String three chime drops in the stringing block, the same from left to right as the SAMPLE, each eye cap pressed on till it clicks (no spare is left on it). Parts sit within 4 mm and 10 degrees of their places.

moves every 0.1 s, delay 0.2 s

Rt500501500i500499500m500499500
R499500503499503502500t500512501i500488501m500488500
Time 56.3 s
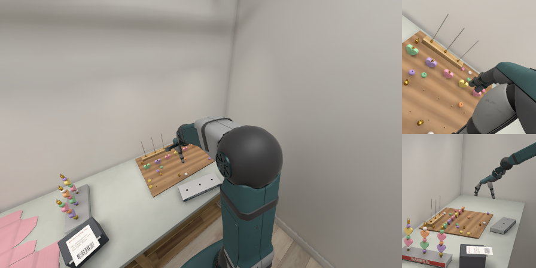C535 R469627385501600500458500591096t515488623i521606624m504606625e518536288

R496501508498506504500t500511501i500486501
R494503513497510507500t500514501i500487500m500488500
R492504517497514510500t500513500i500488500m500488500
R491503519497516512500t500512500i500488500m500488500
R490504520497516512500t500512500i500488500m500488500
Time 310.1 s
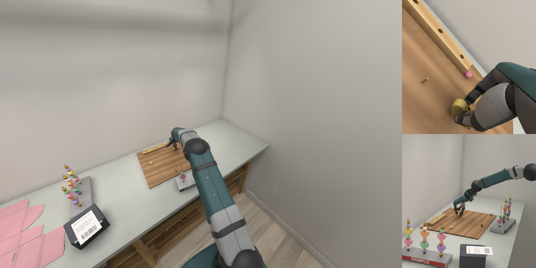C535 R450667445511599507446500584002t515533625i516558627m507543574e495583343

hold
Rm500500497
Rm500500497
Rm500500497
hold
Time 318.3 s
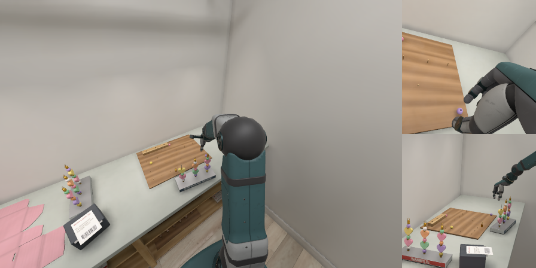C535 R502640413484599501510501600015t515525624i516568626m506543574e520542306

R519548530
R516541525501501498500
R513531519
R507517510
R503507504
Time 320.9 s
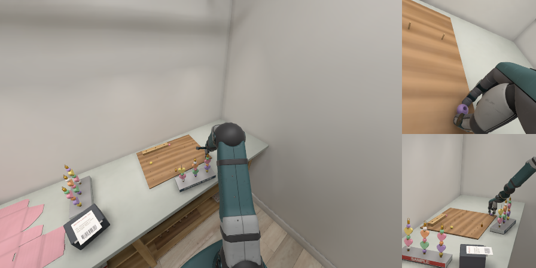C535 R509672429488599501510500600006t515530624i516561626m506543574e521561334

Ri501495499m500500497
hold
Rt501505499m500500497
R500499500
R500488500
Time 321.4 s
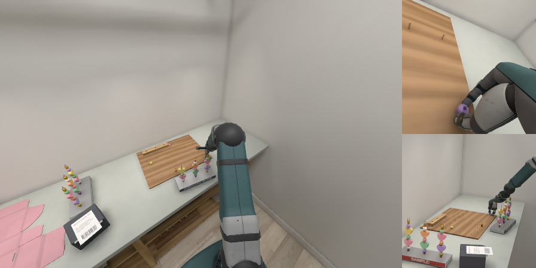C535 R509672429488599501510500600005t515531624i516560626m506544569e521561334

R498475498
R492463488500498500500
R485459477500496500500
R480457470500496500500
R478457467500495500500
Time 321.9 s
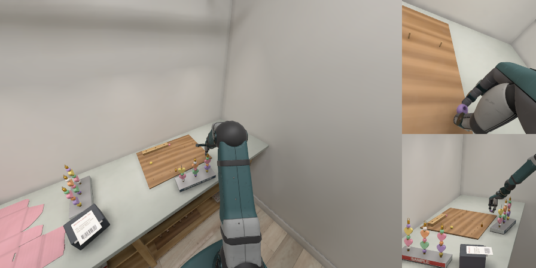C535 R508663427488599501509500600006t515531624i516560626m506544567e521557329

R477458465500495500500
R476460464499494500500
R473464461499493500500
R471469459499493500500
R469475456499492500500
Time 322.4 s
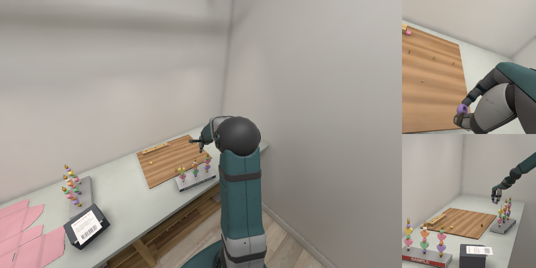C535 R498642411488599501501499600006t515531624i516560626m506544567e519543308

R468481454499491500500
R467488452499490500500
R467493452499490500500
R470496459499491500500
R476498468499492500500
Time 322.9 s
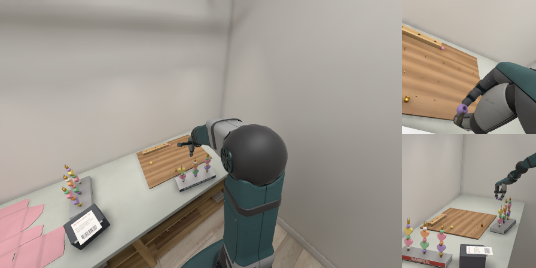C535 R483630388488599499486500599006t515531624i516560626m506544567e520536287

R485500481
hold
hold
hold
hold
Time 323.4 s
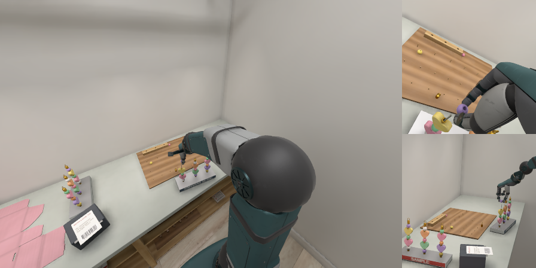C535 R475629375488599497475500597006t515531624i516560626m506544567e522535279

hold
R498503496500499500500
R496506492500498500500
R497508493
R499508497
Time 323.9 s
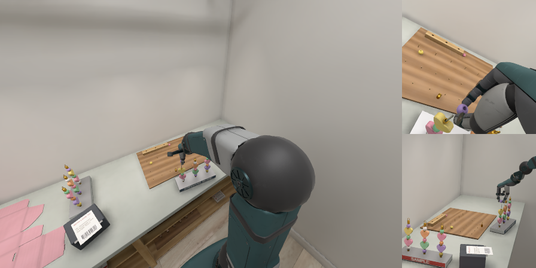C535 R474630374488599496475501597006t515531624i516560626m506544567e522535278

R500511499
R500513500
R500514500
R500513500
R500509500
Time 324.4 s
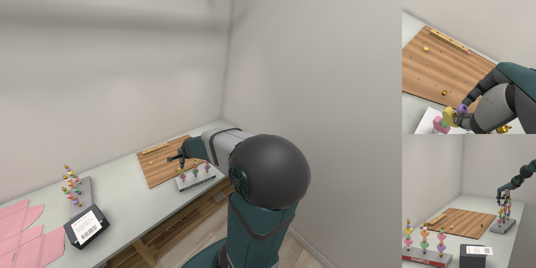C535 R473635373488599496474501596006t515531624i516560626m506544567e521535280

hold
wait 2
Rt500503499i500498499
Rt500501500i500499500
Rt500498500i500502500
Rt500496500i500504500
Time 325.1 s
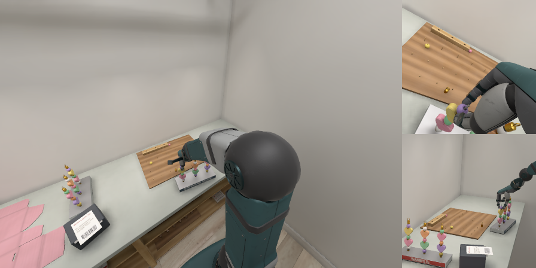C535 R473638373488599496474501596006t515531624i516560626m506544567e520535282

Rt500493500i500508500m500500502
Ri499507500m500499503
Rt500498500i499504500m500499504
Rm500499503
R499493501501499500500t500501500m500500502
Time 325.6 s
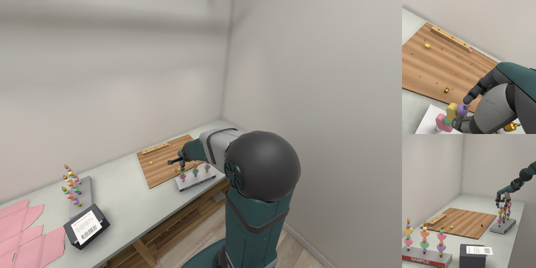C535 R473638373488599496474501596016t515525625i516568626m506543569e520535282

R497481504501497498500m500500502
R494478508501493495500t500506500i500494500m500501503
R489486514501488492500
R486498518502485490500t500503500i500497500
R484507519503484490500t500505499i501494498m500501499
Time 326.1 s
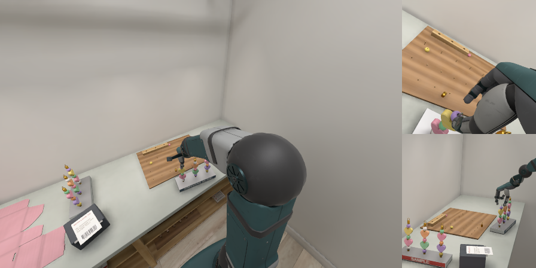C535 R472633374492600497469500595014t515526625i515568626m507542573e520535281

R485514518504483491500t500502500i500499500m500501500
R485522519505483491500t501507499
R484527520506483491500m500500501
R485529517506483491500t500501500
R486536517507484492500
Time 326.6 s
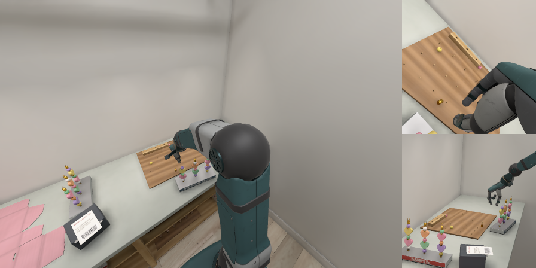C535 R466636384510600502444503583008t515530625i515563626m507544574e514538292

R486545518507485492500
R488545515507487494500
R490539510505490495500
R494526506504494497500
R497513502502497499500
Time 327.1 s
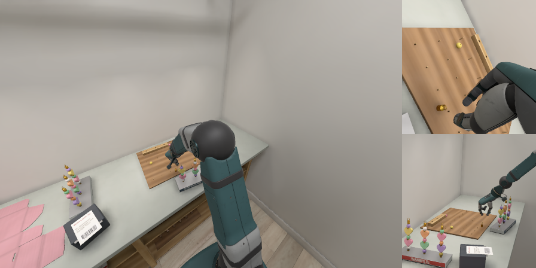C535 R459656393521596517424505565007t515531625i515563626m507544574e505546309

hold
hold
hold
hold
R500506501
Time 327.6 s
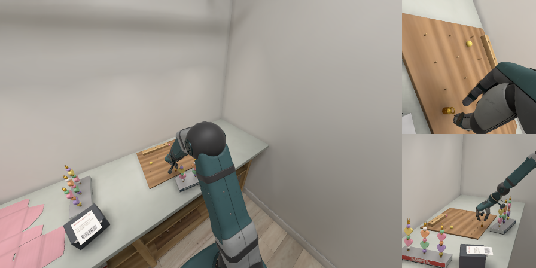C535 R457662395523595521421505560007t515531625i515563626m507544574e502549313

R500513501
R500516501
R500514500
R500508500
hold
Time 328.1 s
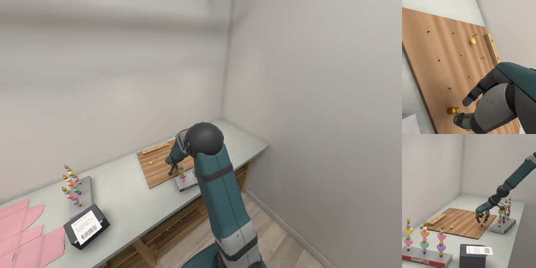C535 R457667395523595521421505561007t515531625i515563626m507544574e501551315

R500500500
Rt500505500i501493500
hold
Rt500505500i501492500
Rt500505500i501493499
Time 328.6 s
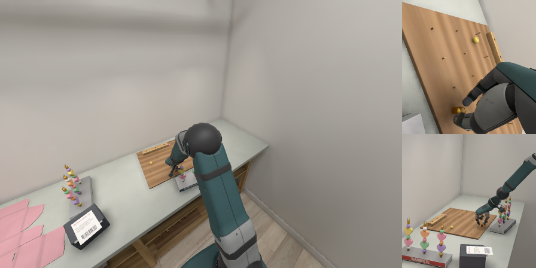C535 R457669395523595521421505561006t515532625i515562626m507544574e500552317

Rt500505500
Rt500503499
Rt501507497i501493497m500500497
hold
Rt501508498i501493498m500500497
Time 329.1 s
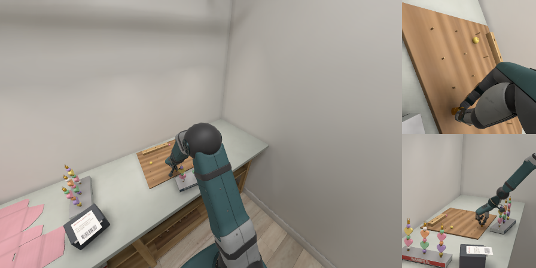C535 R457669395523595522421505561000t515537625i516554626m507544574e500552317

Rt501507498m500500497
Rm500500497
Rm500500497
hold
R501499500m500500497
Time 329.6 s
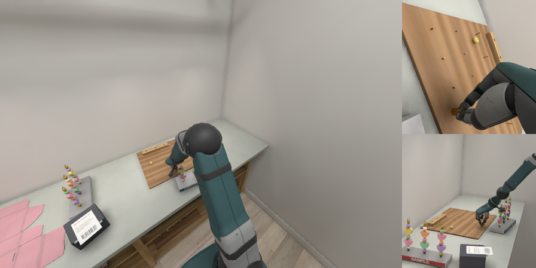C535 R457669395523595522421505561000t515538624i516552626m507544570e500552317

R501491500
R501480499
R504469493m500501498
R508463486
R513459480
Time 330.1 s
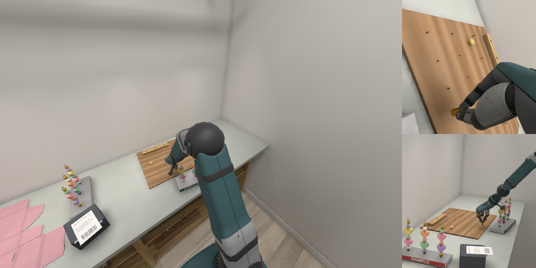C535 R458663395523595522421505561000t515539624i517552626m507544566e501550314

R515459476
R516459475
R516460475
R516460475
R515461476499501500500
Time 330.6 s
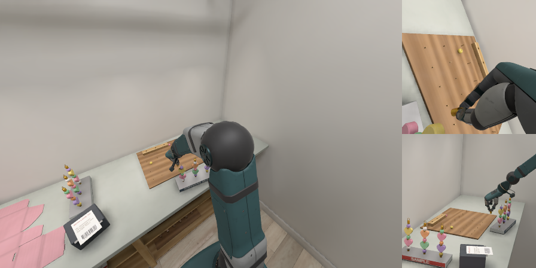C535 R464643384523595522421505561000t515539624i517552626m507545564e511540297

R512467480
R509476486
R505487493
hold
R501500500
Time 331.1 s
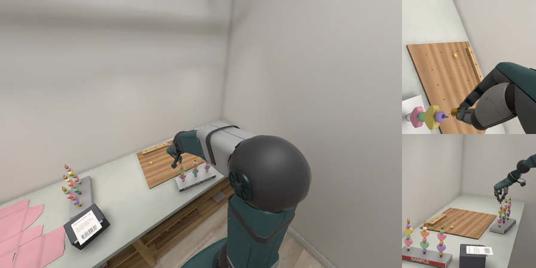C535 R470627374522595522421505561000t515539624i517552626m507545564e521535279

hold
hold
R501500500500501501500
R501501499501502502500
R502501499501503503500
R502501499501503503500
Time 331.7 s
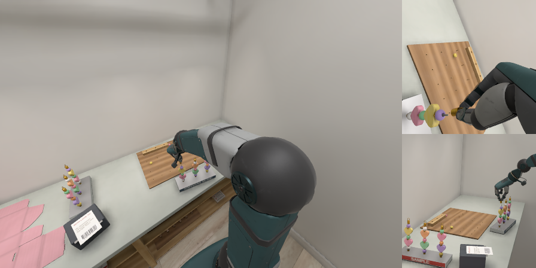C535 R471626373523595521421505562000t515539624i517552626m507545564e522535278

R502500499501503503500
R502501499501503503500
R502501499501503503500t503507498
R502501499501503503500
R502500499502503503500
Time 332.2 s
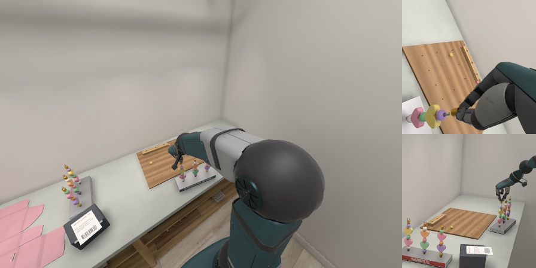C535 R471627373519596522425500566000t515539624i517552626m507545564e523535276

R502501499502503503500
R502501499502503503500
R502502499501502503500
R501504499
R500506500500501501500
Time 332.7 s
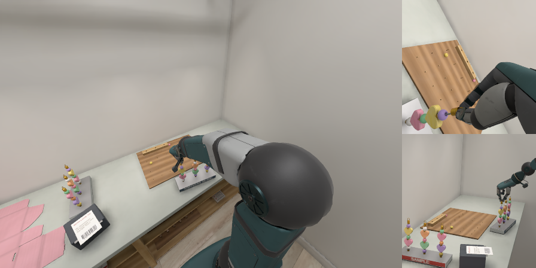C535 R472627372515596523428494569000t516539624i517552626m507545564e524535274

R500506501499502501500
R500505501497503501500
R501502502493507502500
R501500503490511504500t501505499i501496499
R501500503489514506500t500502500i500499500
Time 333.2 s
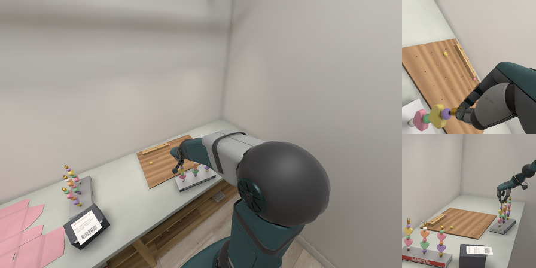C535 R472630372513597522431493572000t516539624i517552626m507545564e523535275

R501500502490515507500t500499500i500501500
R502500501492516509500t500496500i499503500
R502501501495516510500t500495500i499506500
R502501501496516511500t500494500i498515501m500499504
R503501501496516511500t500495500i498518500m500499507
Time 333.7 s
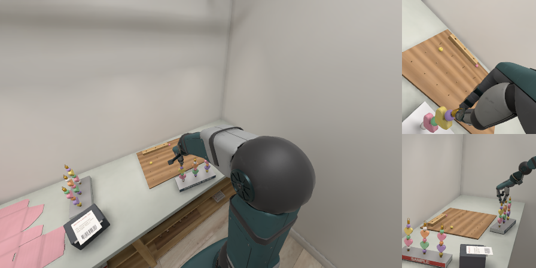C535 R472630373504600503450500587000t515537625i517552626m507545564e522535278

R503500501497516511500t500499500i499511499m500499507
R503500500498516512500i500500499m500499504
R503501499498516512500i501495500m500500502
R503501500498515512500m499500502
R502501500499513511500i500497500
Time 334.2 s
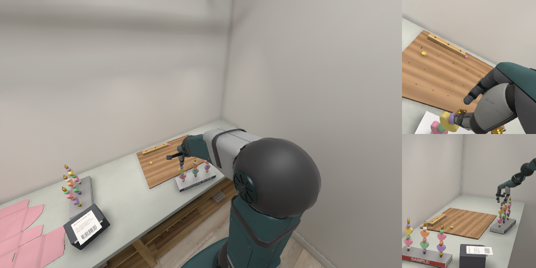C535 R473630373485599498477498597008t515532625i515566626m507543572e522535277

R502500500500510509500m500500502
hold
hold
R500500500500500500500
hold
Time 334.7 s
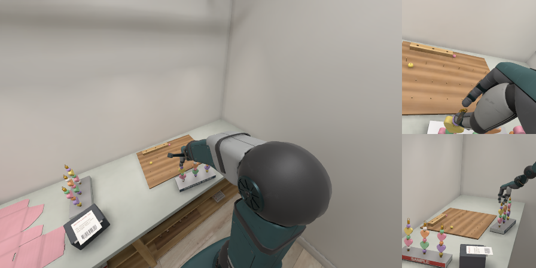C535 R473630373468595502498497600005t515532625i515561626m506543574e523535275

R500500500
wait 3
Rt500505500i501493500
hold
Rt500505500i501492500
Rt500505500i501494499
Rt500503499
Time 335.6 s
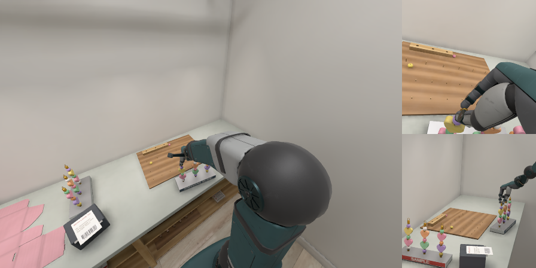C535 R473630373468595502498497600000t515536625i516556626m507543574e523535275

Rt500506498i501494498m500500497
R500502500
R500505500t500508498i501493498m500500497
R500508499m500500497
R500511499i501493498m500500497
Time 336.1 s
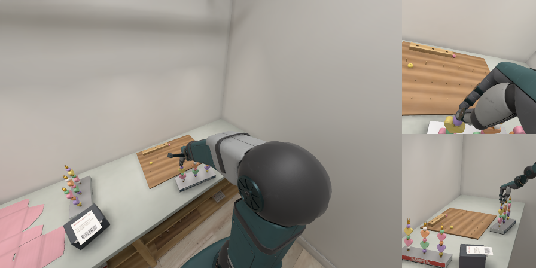C535 R473630373468595502498497600000t516538624i517552626m507543572e523535275

R501514499i501492497m500500497
Rt500508497m500500497
R501512499i501492497m500500497
R500512499m500500497
hold
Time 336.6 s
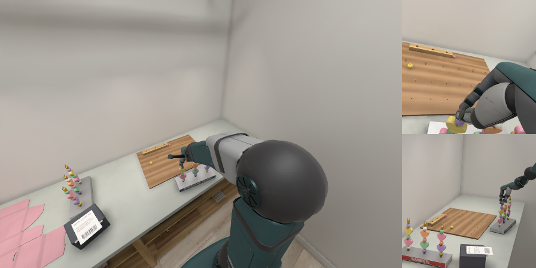C535 R473631373468595503498496600000t516539624i517551625m507544568e523535276

Rm500501498
hold
R501511499
R501506500
R501500500m500501499
R500496501
R500492500
